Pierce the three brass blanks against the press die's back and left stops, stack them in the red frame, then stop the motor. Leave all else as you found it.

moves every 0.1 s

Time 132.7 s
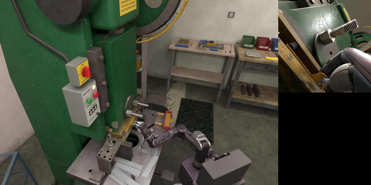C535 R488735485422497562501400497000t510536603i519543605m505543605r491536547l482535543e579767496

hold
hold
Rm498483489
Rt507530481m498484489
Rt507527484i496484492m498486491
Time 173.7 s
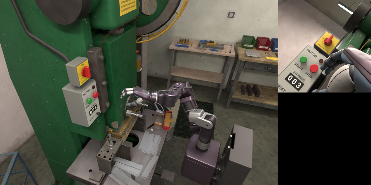C535 R482630418416553510448415506039t513514604i519566605m506566605r491534556l482532550e563650468

hold
hold
hold
hold
hold
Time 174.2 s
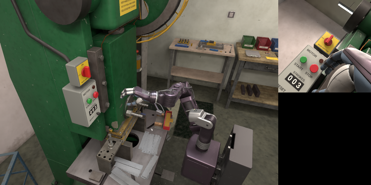C535 R482630418416553510448415506039t513514604i519566605m506566605r491534556l482532550e563650468

hold
hold
hold
hold
hold
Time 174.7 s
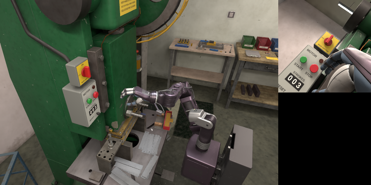C535 R482630418416553510448415506039t513514604i519566605m506566605r491534556l482532550e563650468

hold
hold
hold
hold
hold
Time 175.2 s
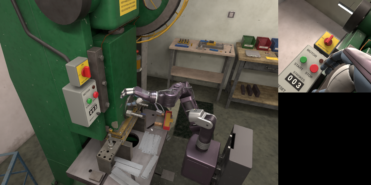C535 R482630418416553510448415506039t513514604i519566605m506566605r491534556l482532550e563650468

hold
hold
hold
hold
hold
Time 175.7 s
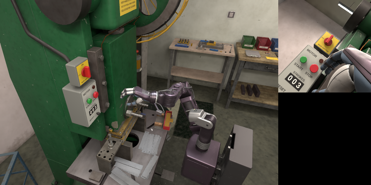C535 R482630418416553510448415506039t513514604i519566605m506566605r491534556l482532550e563650468

hold
hold
hold
hold
hold
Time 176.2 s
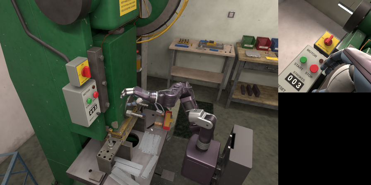C535 R482630418416553510448415506039t513514604i519566605m506566605r491534556l482532550e563650468

hold
hold
hold
hold
hold
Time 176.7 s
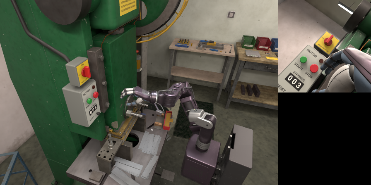C535 R482630418416553510448415506039t513514604i519566605m506566605r491534556l482532550e563650468

hold
hold
hold
hold
hold
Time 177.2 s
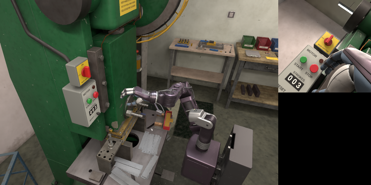C535 R482630418416553510448415506039t513514604i519566605m506566605r491534556l482532550e563650468

hold
hold
hold
hold
hold
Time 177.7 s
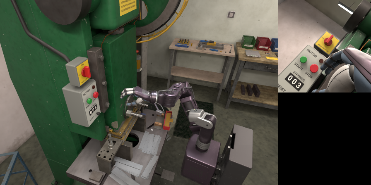C535 R482630418416553510448415506039t513514604i519566605m506566605r491534556l482532550e563650468

done
